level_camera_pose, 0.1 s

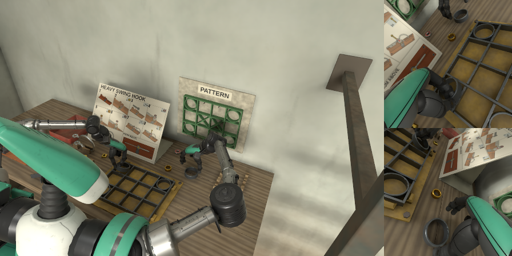R 45 800 840, 0 100 0, -77 0 63, 80, tips 15 -1 124, 24 94 125, 6 94 125, -10 40 66, -21 39 60. L -284 791 814, -11 96 -25, -80 -24 -56, 0, tips 16 -40 124, 24 -54 125, 9 -54 125, -10 -42 57, -21 -38 54. Base. Camera 851, 4 57 82, 100 -6 0
R511700460500600500423500563080t500500500i500500500m500500500r500500500l500500500 L429698454489596475420476444000t500500500i500500500m500500500r500500500l500500500 B500500500

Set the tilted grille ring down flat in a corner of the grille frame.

Rm500501500r500500499 L430695450496599486419489442000t502475488i497513494m496513493r500500499l501500501
